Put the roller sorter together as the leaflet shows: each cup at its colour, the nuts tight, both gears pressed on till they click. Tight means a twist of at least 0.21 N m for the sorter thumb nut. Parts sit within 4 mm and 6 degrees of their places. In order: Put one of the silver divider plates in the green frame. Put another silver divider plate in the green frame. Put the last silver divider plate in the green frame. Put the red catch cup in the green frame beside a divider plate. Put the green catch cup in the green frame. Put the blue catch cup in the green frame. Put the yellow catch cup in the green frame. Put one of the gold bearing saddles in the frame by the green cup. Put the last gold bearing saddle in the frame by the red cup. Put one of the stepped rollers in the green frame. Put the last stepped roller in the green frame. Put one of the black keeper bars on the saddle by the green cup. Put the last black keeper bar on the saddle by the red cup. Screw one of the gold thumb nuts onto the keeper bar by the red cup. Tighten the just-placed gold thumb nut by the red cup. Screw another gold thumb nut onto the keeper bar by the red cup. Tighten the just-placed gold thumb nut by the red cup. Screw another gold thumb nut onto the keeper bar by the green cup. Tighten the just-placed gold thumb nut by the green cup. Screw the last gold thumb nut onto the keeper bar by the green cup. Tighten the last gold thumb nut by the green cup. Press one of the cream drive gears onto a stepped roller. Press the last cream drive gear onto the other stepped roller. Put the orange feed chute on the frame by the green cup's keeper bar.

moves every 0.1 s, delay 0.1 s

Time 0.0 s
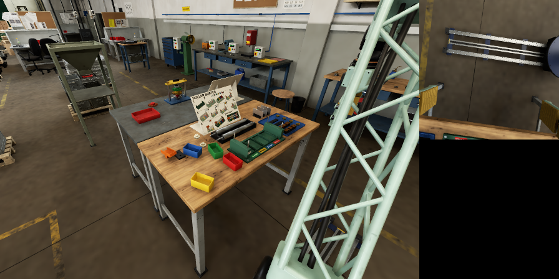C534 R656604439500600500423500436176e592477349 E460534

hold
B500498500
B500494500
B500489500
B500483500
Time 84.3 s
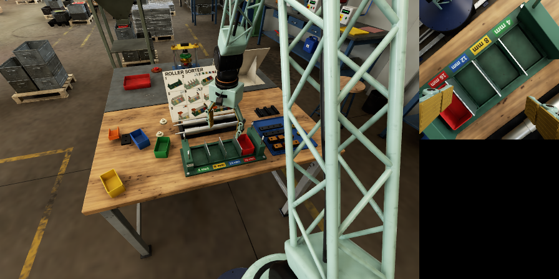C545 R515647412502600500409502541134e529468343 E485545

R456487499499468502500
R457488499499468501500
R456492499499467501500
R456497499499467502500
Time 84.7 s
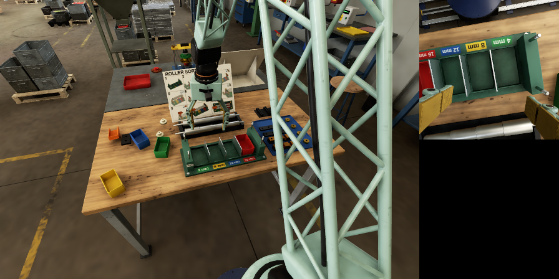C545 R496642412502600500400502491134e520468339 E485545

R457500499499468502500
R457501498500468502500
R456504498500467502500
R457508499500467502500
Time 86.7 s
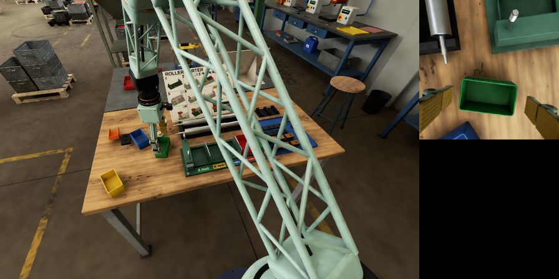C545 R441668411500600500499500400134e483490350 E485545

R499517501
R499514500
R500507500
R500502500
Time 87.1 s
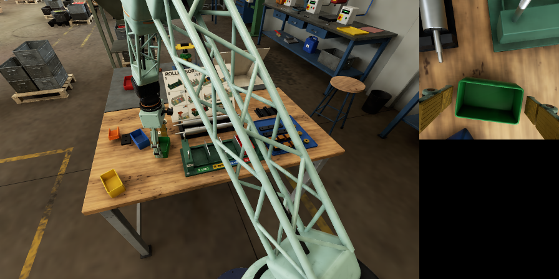C545 R440675411500600500500500400134e480495354 E485545

hold
R500500500500500500466
hold
hold
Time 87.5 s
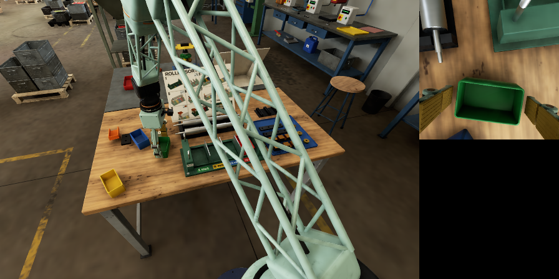C545 R440675411500600500500500400125e480496354 E485545

hold
hold
hold
hold
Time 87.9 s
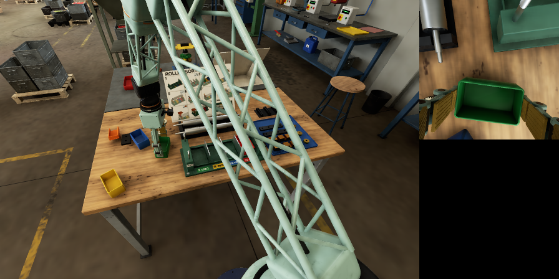C545 R440675411500600500500500400109e480496354 E485545

hold
R500489500
R502477499
R508463497500499500500
R514455496500498500500
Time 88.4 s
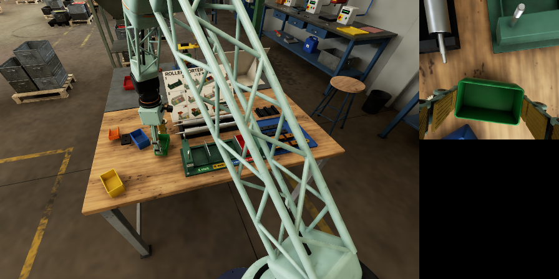C545 R442666411500600501500501400109e484489349 E485545

R520450494499497500500
R523450494499497499500
R528455493498497499500
R534460490498496499500
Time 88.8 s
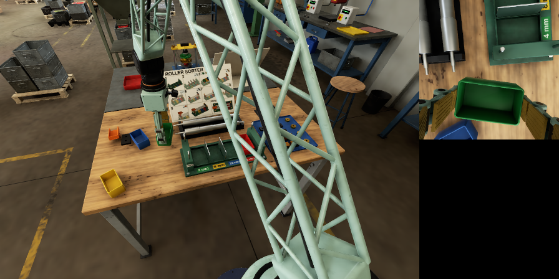C545 R452645408499600501505501400109e496474338 E485545

R541469488498494499500
R548477486498492498500
R551486486499491498500
R552493485499492498500
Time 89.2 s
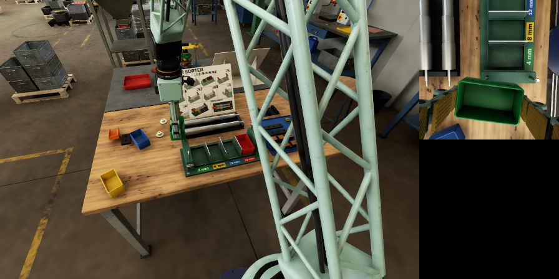C545 R471634403498600501517502401109e511464329 E485545

R548502486499493498500
R541510489499493498500
R527521493
R513530496
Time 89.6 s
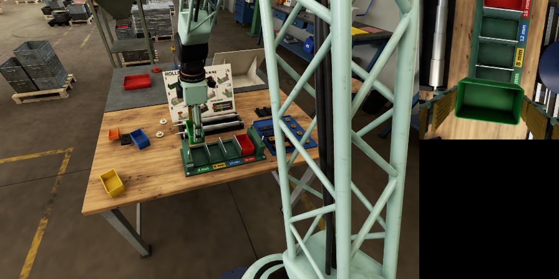C545 R488638398498600501526501403109e519462328 E485545

R503535499
R501535500
R500533500
R500533500
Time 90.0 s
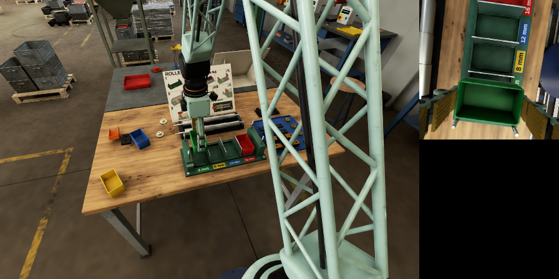C545 R490653397500600499525499403109e514469339 E485545

R500533500
R501531500
R501522499
R500512499
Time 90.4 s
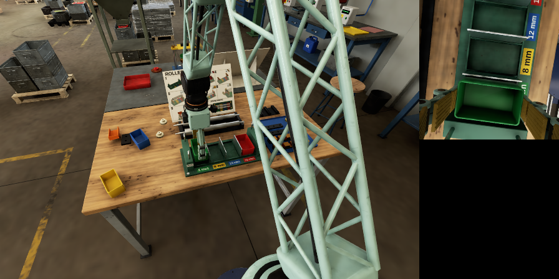C545 R490665397500600500525500403109e511475346 E485545

R500504500
hold
R500500500
hold
hold
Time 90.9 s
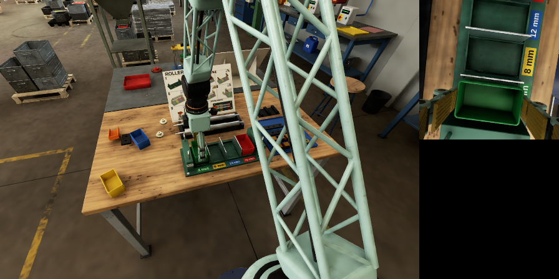C545 R490667397500600500525500403109e510477349 E485545

R500502500500499500500
R499504500
R499505500
R499505500
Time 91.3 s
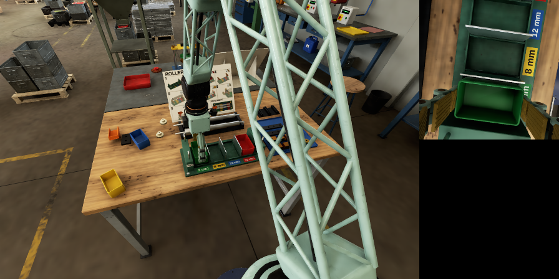C545 R489669397500600500526500404109e510478349 E485545

R500505500
R500505500500499500500
R500505499
R500506499
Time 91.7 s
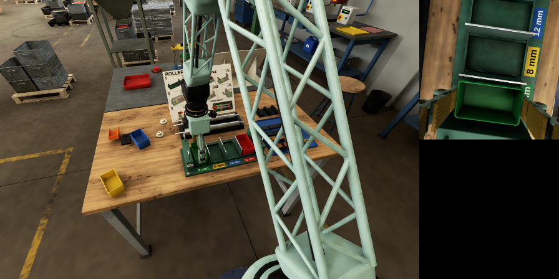C545 R489671397500600500527500404109e509479351 E485545

R500506500
R500505500
R500500500
hold
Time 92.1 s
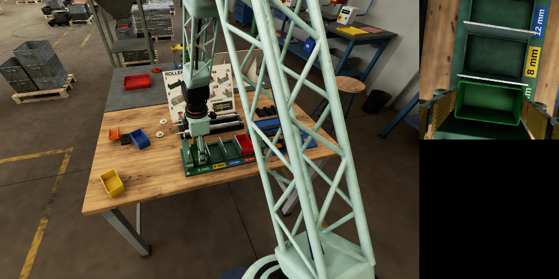C545 R489672397500600500527500404109e508480352 E485545

hold
hold
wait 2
R499500500500500500515
hold
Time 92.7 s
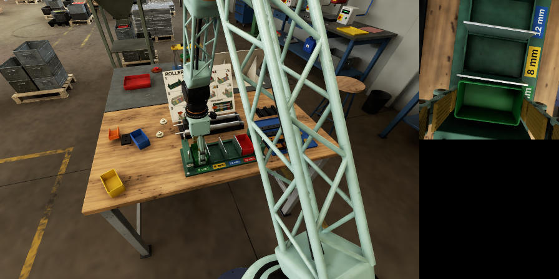C545 R489672397500600500527500404110e508480352 E485545

hold
hold
R500499500
R500492500
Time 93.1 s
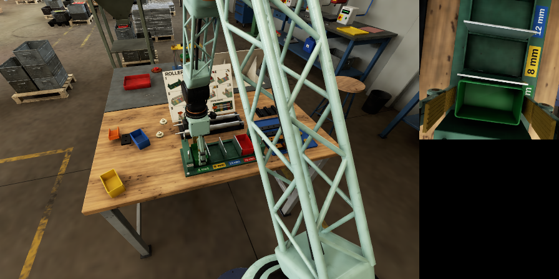C545 R489672397500600500527500404124e508480352 E485545

R500483500
R501469500
R500458501
R500450500
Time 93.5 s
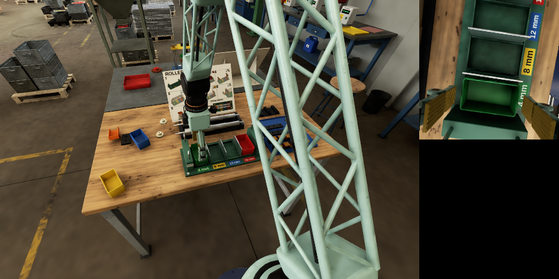C545 R489659397500600501527501404124e512472343 E485545

R498450500499500500510
R484462505499498500500
R467477512499495499500
R455491517499494499500
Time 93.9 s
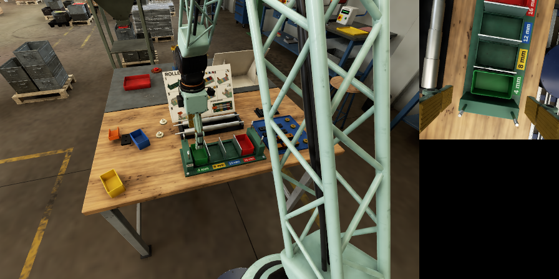C545 R482642400500600501530501405134e513465332 E485545

R451497517499493500500
R449500518499493500500
R448503518500493501500
R450506517501493501500
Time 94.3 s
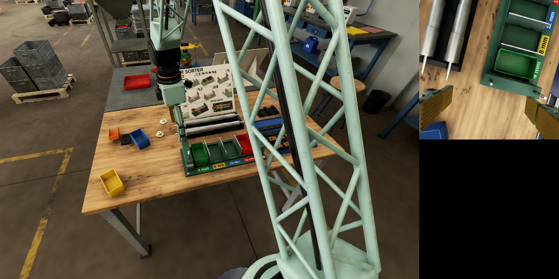C545 R461642408501600499540499408134e501472337 E485545

R451510517501493502500
R451516518501493502500
R452518517501493502500
R451518517501493502500
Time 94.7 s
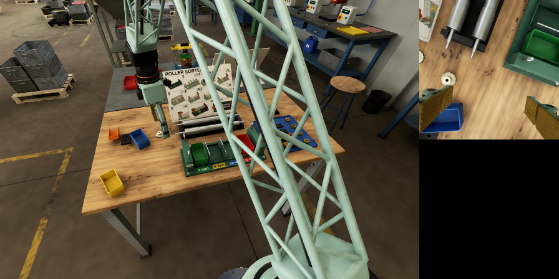C545 R442646414502600499548498412134e491480342 E485545

R452519517501493502500
R452519517501493502500
R452519517502493502500
R455519516502493502500
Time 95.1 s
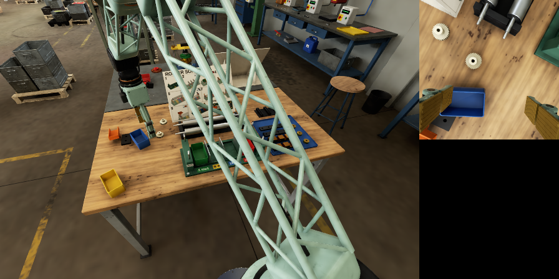C545 R421654422502600498557498418134e477493349 E485545

R460520514502494502500
R474521509501496502500
R488520504
R497512502502500503500
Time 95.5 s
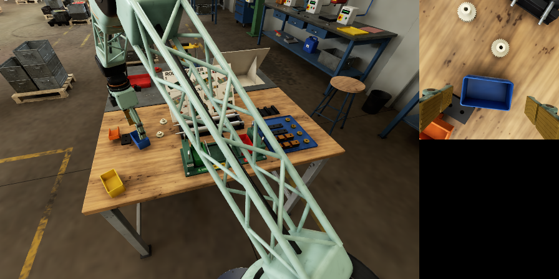C545 R407662427502600498563497423134e466506354 E485545

hold
hold
R500500500
R500502500
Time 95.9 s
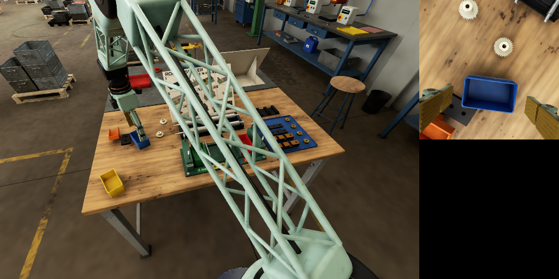C545 R407664427500600500563500422134e466507355 E485545

R500507499
R500514499
R500519500
R500520501
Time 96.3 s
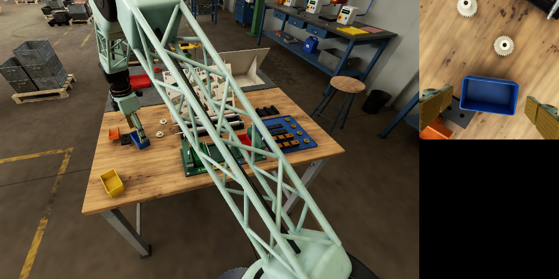C545 R407669427500600500563500422134e465510356 E485545

R500518500
R500514500
R500507500
hold
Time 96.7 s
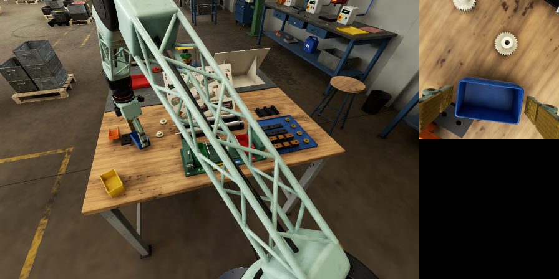C545 R407675427500600500563500422134e463513358 E485545

hold
R500500500500500500466
hold
hold
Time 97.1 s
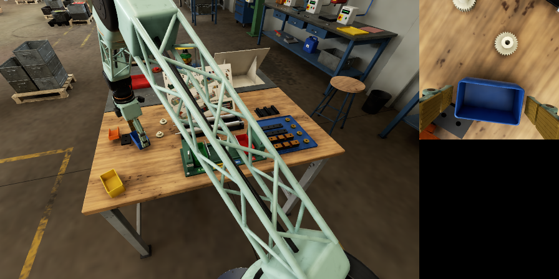C545 R407675427500600500563500422131e463513358 E485545

hold
hold
hold
hold
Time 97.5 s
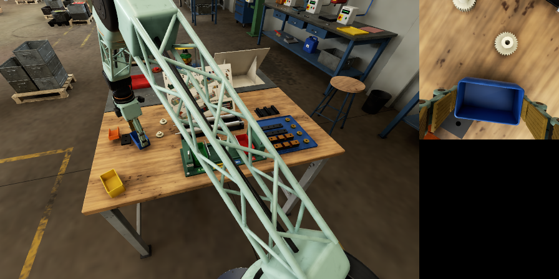C545 R407675427500600500563500422109e463513358 E485545

hold
R501490500
R503479499
R511467498500501500500
R521463497500502500500
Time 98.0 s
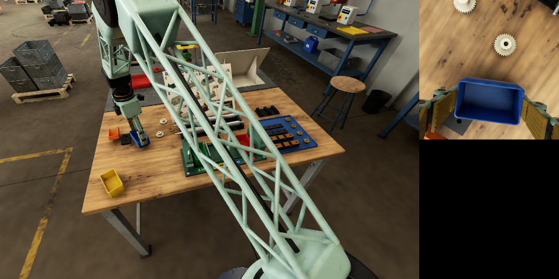C545 R408669427500600501563501422109e467507355 E485545

R532463495499503500500
R539466494498504499500
R542470493498504499500
R543470493498504498500
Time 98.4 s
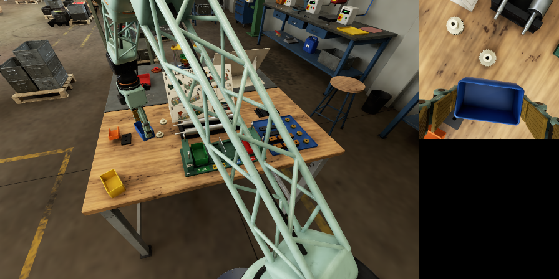C545 R422654424498600501559502419109e480492349 E485545

R543469494499504498500
R543470494499505498500
R545473493498505498500
R547478493498504498500
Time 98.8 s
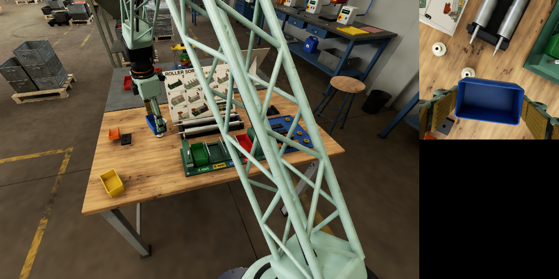C545 R441641421498600502553502415109e493479343 E485545

R549486493498505498500
R551493492499505498500
R553498492499505498500
R553500491499505498500
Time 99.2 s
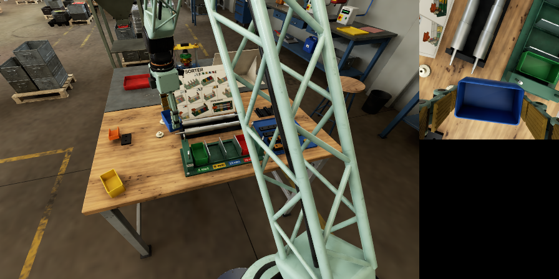C545 R463635418498600501547502412109e507471339 E485545

R552500492499505498500
R552502492499505498500
R552507492499506498500
R551512492499505498500
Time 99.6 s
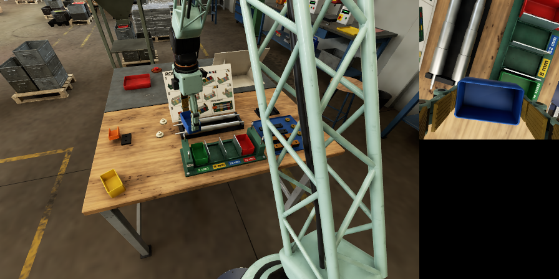C545 R486636414498600501540501408109e519466337 E485545

R551515492499505498500
R551516492499505498500
R550516492500505498500
R549516493500505498500
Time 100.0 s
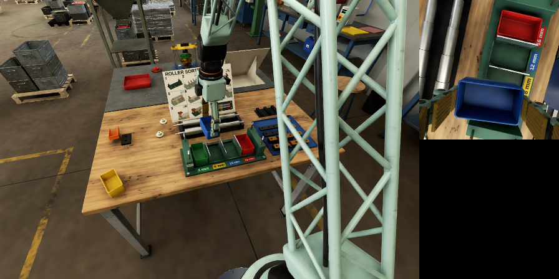C545 R505641411498600500534501406109e527466338 E485545

R545518493500505498500
R539522494500505498500
R526526496
R514530498
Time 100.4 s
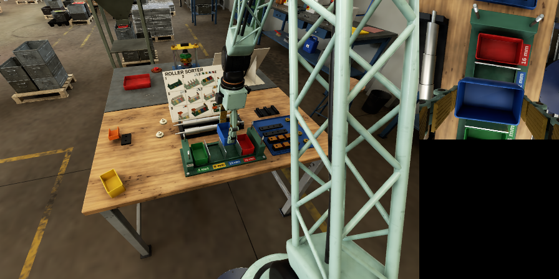C545 R525649408498600500527501404109e536467342 E485545

R505532500
R501531500
R499525499
R500516499
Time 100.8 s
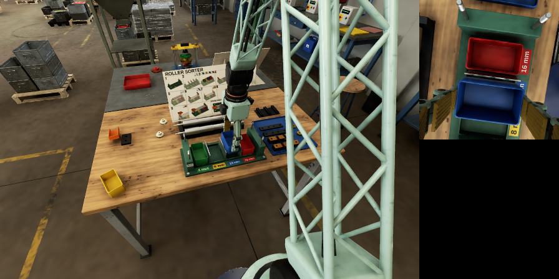C545 R528664408500600500526500403109e536476354 E485545

R500507500
hold
hold
hold
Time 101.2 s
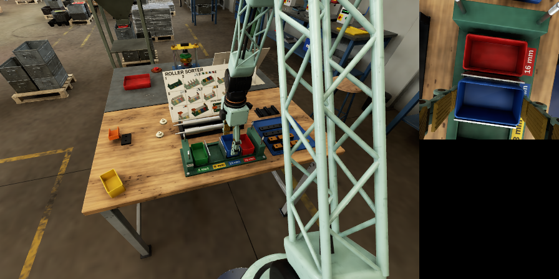C545 R528667408500600500526500403109e536477356 E485545

R500501500
R500503500
R500505500
R500506500
R500505500
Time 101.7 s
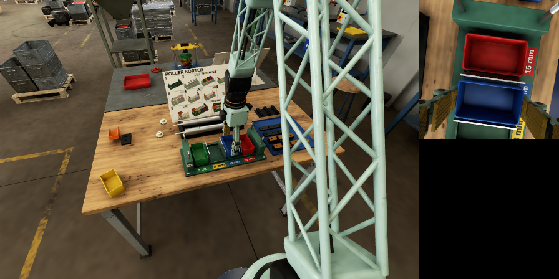C545 R528669408500600500526500403109e535478357 E485545

R500505500
R500505500
R500506500
R500506500
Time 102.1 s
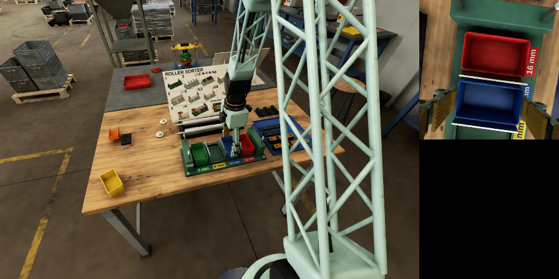C545 R528671408500600500526500403109e535479358 E485545

R500505500
R500504500
R500500500
hold
